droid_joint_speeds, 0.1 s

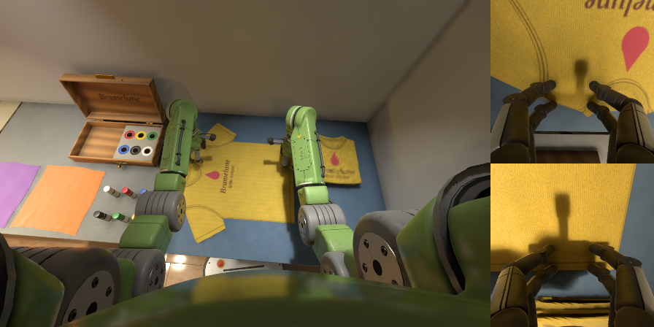R joints 3 -8 40 69 136 126 143, 484 -216 20, 0 0 -100, 99 -17 0, 50, tips 18 -33 147, 18 33 147, -18 33 147, -18 -33 147. L joints -6 6 38 52 40 -118 36, 547 145 21, 0 0 -100, -98 18 0, 50, tips 18 33 147, 18 -33 147, -18 -33 147, -18 33 147. Torso joints 735. Base. Head -6 63. Camera 97 -7 782, 45 -4 -89, -10 -100 0

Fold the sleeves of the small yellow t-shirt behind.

[0.00, 0.00, 0.00, 0.00, 0.00, 0.00, 0.00, 0.61, 0.000, 0.000, 0.000, 0.000, 0.000, 0.000, 0.000, 0.000, 0.000, 0.000, 0.000, 0.000, 0.00, 0.01, -0.01, -0.01, 0.00, 0.00, 0.00, 0.61, 0.000, 0.000, 0.000, 0.000, 0.000, 0.000, 0.000, 0.000, 0.000, 0.000, 0.000, 0.000, 0.000, 0.000, 0.000, 0.00, 0.00, 0.00]
